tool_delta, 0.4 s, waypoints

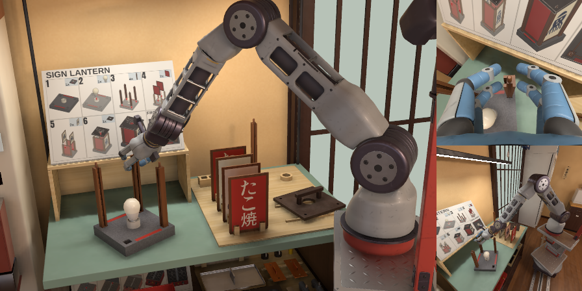R -279 615 1516, -50 64 58, 75 -1 66, 25, tips 18 -21 147, 18 20 147, -18 22 146, -18 -22 147. Base. Camera 1621, -1 36 93, 100 3 0

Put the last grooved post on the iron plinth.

R500502471500500499505t500498500i500503500m500502500r500498500 B500500500
